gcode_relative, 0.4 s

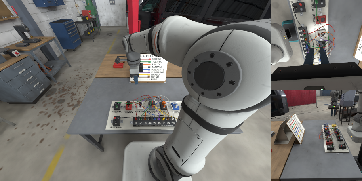R 441 146 1193, 0 -10 -100, 100 0 0, 18. Base. Head 0 46. Camera 4 150 1561, 70 0 -72, 0 -100 0

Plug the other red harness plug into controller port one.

M2
